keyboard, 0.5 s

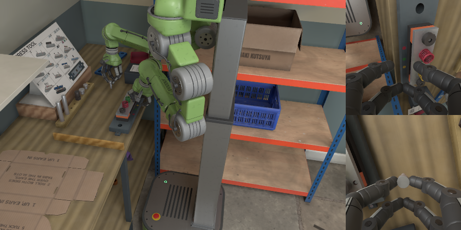R -289 867 1396, -6 99 -10, -90 -1 43, 12, tips 18 -14 146, 18 15 146, -18 5 146, -18 -6 146. L -128 836 1186, -23 88 42, -92 -34 21, 26, tips 18 21 147, 18 -21 147, -18 -6 146, -18 5 146. Base. Camera 985, 2 62 79, 100 -3 0

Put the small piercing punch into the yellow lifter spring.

R> d76 r28 s53 k1 q21 x12
